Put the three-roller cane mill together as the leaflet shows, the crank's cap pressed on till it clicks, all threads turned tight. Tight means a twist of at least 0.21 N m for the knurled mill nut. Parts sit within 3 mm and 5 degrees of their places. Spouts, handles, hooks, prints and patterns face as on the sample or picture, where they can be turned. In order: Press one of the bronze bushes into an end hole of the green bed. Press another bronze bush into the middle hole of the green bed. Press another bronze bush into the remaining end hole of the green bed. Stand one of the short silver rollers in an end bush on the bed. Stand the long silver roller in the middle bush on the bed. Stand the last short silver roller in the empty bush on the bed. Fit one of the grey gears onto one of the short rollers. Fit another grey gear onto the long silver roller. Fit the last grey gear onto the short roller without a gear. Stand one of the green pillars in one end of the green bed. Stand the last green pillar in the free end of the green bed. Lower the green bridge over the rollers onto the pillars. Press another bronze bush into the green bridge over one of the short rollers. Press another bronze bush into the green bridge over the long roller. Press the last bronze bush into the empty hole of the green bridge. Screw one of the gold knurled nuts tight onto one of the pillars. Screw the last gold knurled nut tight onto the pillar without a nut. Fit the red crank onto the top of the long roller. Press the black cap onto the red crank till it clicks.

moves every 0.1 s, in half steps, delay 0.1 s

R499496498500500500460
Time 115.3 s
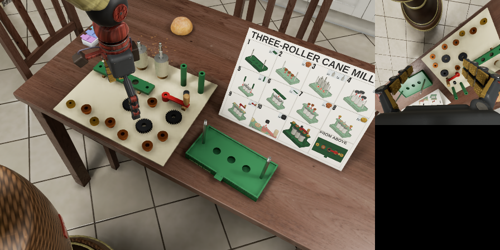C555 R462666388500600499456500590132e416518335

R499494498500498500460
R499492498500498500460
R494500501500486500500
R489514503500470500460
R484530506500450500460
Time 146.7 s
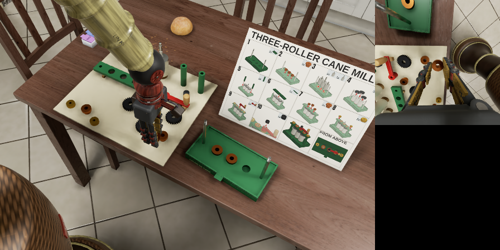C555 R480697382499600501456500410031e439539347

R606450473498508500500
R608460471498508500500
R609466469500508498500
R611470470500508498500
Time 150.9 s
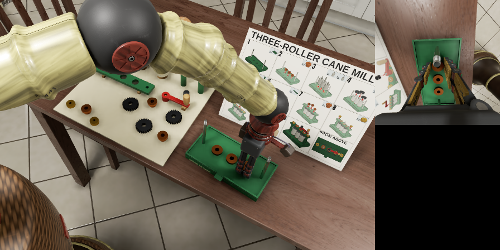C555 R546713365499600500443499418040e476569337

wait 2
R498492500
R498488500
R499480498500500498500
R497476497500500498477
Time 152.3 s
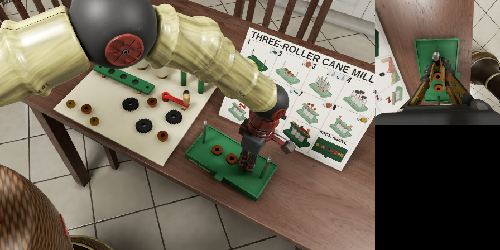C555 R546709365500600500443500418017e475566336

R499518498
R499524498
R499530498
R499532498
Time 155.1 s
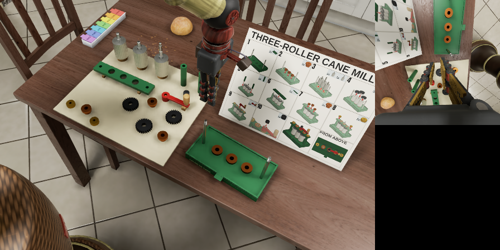C555 R516675402500600499446499416017e449543350

R427480589500496500540
R424482590500498500537
R424486590501498502500
R425488589
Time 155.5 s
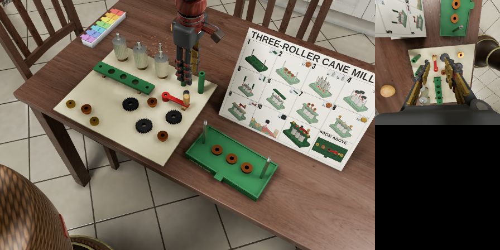C555 R501671421500600499448499415047e441542358

R427488589502496500500
R425490589
R424494590502496500500
R425498589
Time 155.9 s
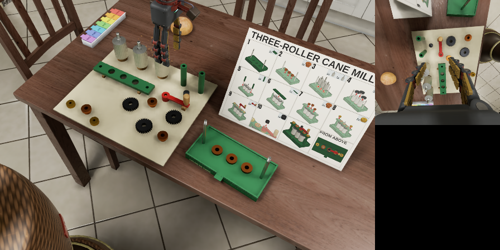C555 R486670440500600499449500414067e434544367

R427502589
R427506587502498500500
R433512580502496500500
R440518570
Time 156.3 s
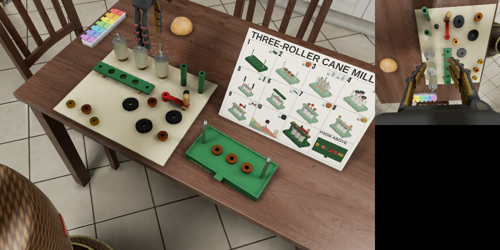C555 R473670456500600499450499413067e427550377

R454522554
R463526540
R475528525502498500500
R484530517
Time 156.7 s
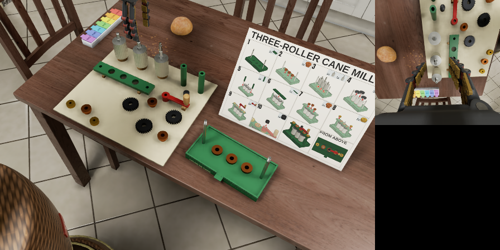C555 R462675470500600499452499412067e423557385

R490528508
R493524502
R496514499
R499504498
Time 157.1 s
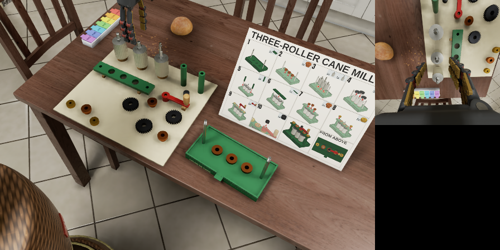C555 R459682474500600499453499412067e423562388

hold
hold
hold
R500502498
R502510499
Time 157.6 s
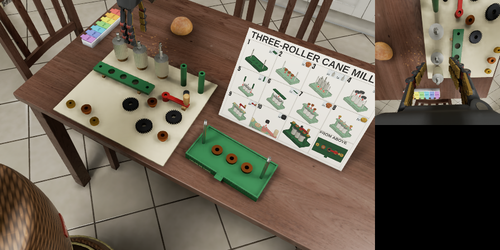C555 R459683474500600500453500412067e423562388

R503528497
R503544497
R501560496
R500562498
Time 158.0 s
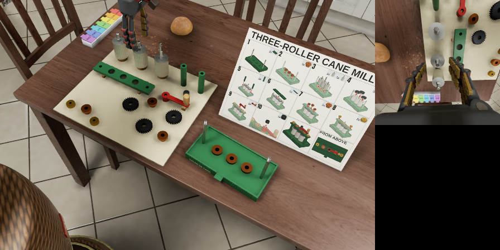C555 R459691474500600500453499412067e424566390

R499554498
R499542496500500500475
R499524496
R499510496
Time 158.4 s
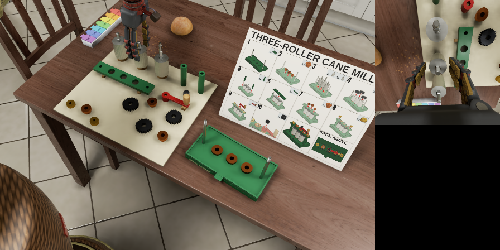C555 R459701474499600499453499412067e425573393

hold
hold
R499496498
hold
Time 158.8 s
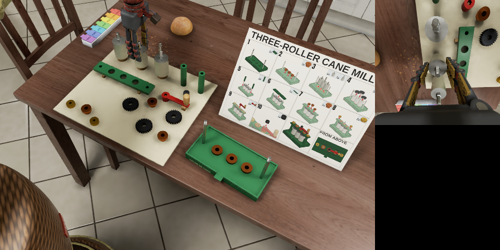C555 R459702474499600499453499412049e425574393

hold
R499490498500500500492
R499482498
R499470498
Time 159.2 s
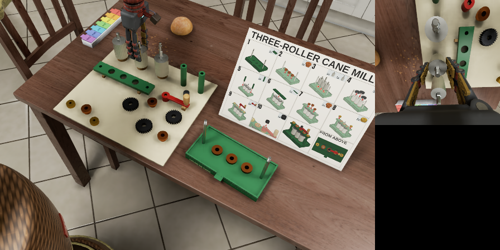C555 R459702474499600499453499412049e425574393

R500458498
R501444496
R501428494
R505406487
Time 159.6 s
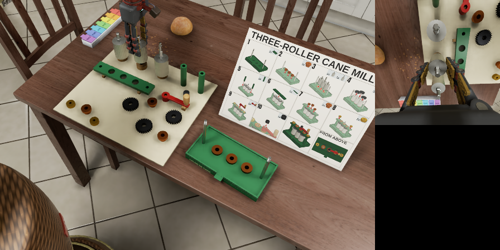C555 R460695474499600499453499412048e424570391

R512390478
R521384464500502500500
R532388452
R542400438500502500500
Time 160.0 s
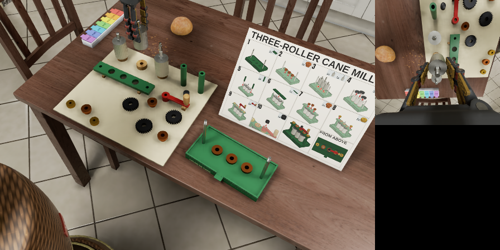C555 R462677470500600500452500412048e424557385

R551414426500502500500
R558432415500504500500
R562446408
R563460402498504500500
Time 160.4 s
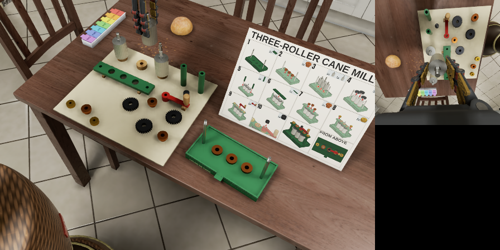C555 R472661457500600501451500413048e426544373

R566466401498504500500
R568472401
R568472401500502500500
R568474399498504500500
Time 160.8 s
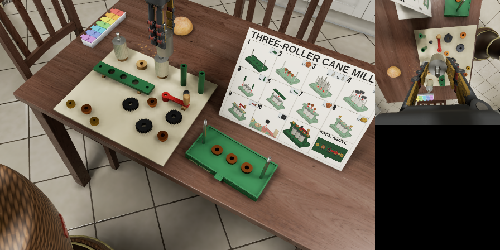C555 R486654435499600500449500414048e430536361

R566472399498504500500
R566474399498504500500
R566474401500504500500
R568478401
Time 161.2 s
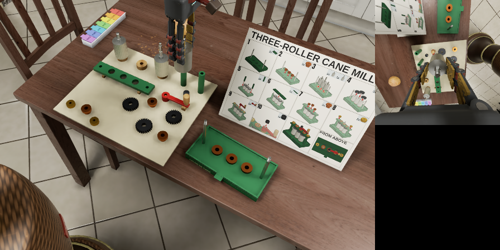C555 R500650415499600500446500416048e434531350

R568484401500504500500
R565504403
R562526406499504498500
R555554419
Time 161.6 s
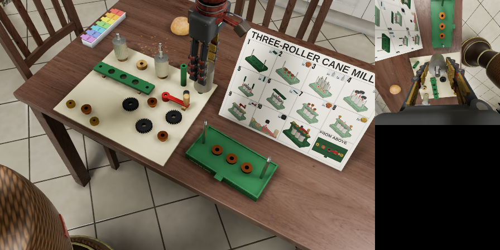C555 R513649396498600501444500417048e439529341

R546576431
R533596448500502500500
R524604461
R515608473
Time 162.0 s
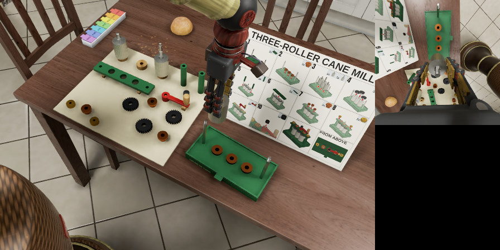C555 R522663385499600500443500418048e448535338

R509606482
R503594488
R501578494
R499552498
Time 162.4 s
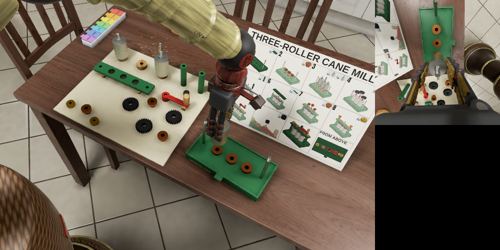C555 R525687380499600500443500418048e456546340

R499532498
R499512498
R499504498
hold
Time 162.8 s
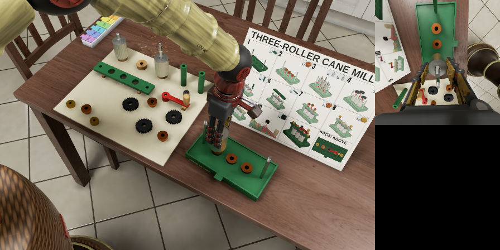C555 R525694380499600500443500418048e459551342

hold
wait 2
R500496498
R500498498500502500500
R500502498
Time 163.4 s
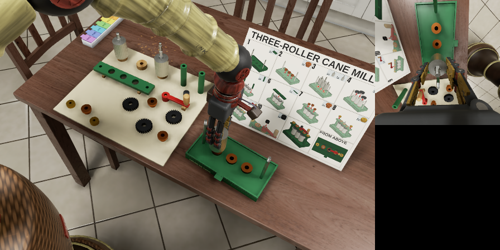C555 R525695380499600500443500418048e460551342

R499506498
R499508498
R499506496
Re516506512
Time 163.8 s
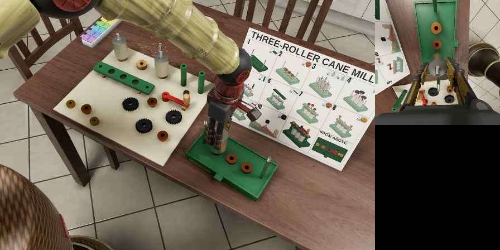C555 R525697380499600500442500418048e460553343

R499498498
hold
hold
hold
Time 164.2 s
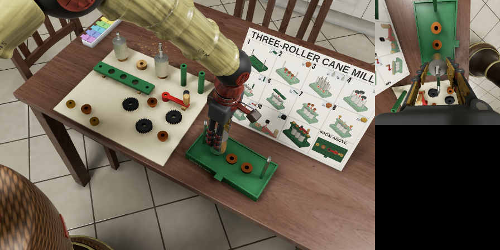C555 R525698380499600500442500418048e461553343

R499496498
R499500498
R499506498
R499508498
R499506496
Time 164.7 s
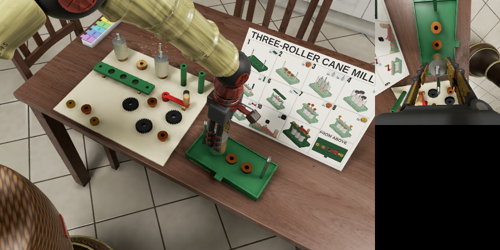C555 R525699380499600500442500418048e462553343

R499500498
R499498498
hold
R499498498500500500500
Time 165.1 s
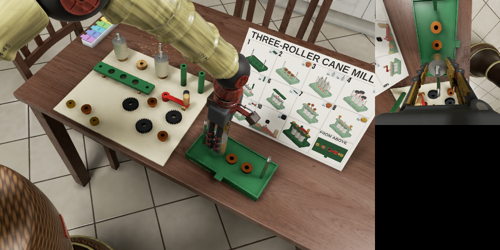C555 R525700380499600500442500418048e462554344

hold
hold
R499498498500500500514
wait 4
R499496498
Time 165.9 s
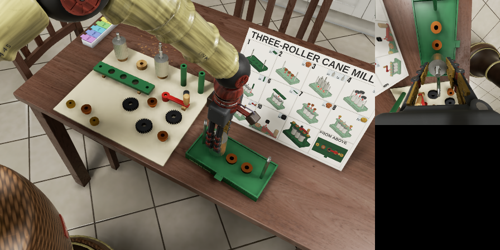C555 R525700380499600500442499418050e462554344

hold
hold
hold
R501490496
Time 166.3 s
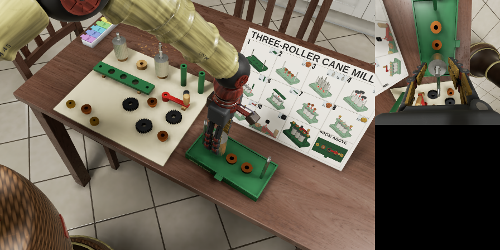C555 R525700380499600500442499418063e462554344

R499480498
R498454500
R494430507
R487408519
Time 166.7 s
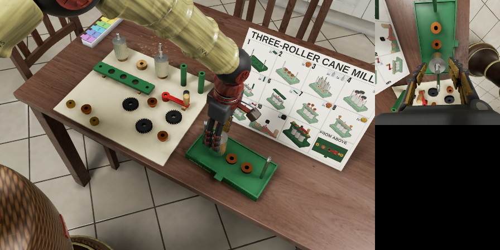C555 R525695381499600500442499418063e461552343

R477400535500498500500
R465404557
R457418574500496500500
R450440586500496502500
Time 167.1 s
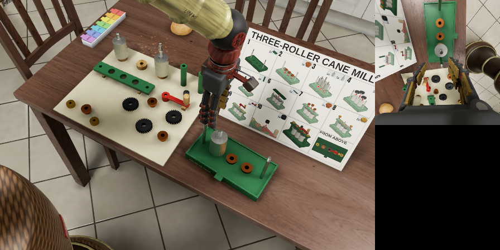C555 R520676390500600500443500418063e452542343

R446454594500496502504
R443470597500496502500
R443476599502496500500
R443486599502494500500
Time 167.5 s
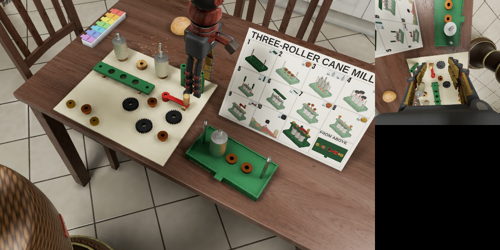C555 R509668409500600499445499416063e445539350

R442490601
R440496603502496500500
R440500603502496500500
R440502601502494500500
